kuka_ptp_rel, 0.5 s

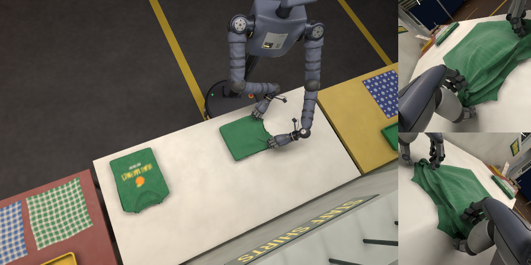R joints 52 -3 -114 86 18 -109 138, 399 25 28, 19 -13 -97, 80 -55 23, 45, tips 15 17 124, 21 77 126, 4 77 125, -13 78 121, -27 79 109. L joints 41 16 -38 45 88 -64 -87, 593 104 28, 4 -22 -97, -16 96 -23, 45, tips 15 -17 124, 21 -77 125, 4 -77 125, -13 -77 122, -27 -79 110. Torso joints 817. Base. Camera 1115 -584 1584, -35 11 -93, 2 99 11

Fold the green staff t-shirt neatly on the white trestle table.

R: PTP_REL {A1 -0.70, A2 -0.05, A3 -0.36, A4 -1.76, A5 -0.58, A6 1.49, A7 -0.08}
R: GRIP(44.7)
L: PTP_REL {A1 0.26, A2 -0.90, A3 0.15, A4 -2.14, A5 0.14, A6 0.28, A7 -1.52}
L: GRIP(45.3)
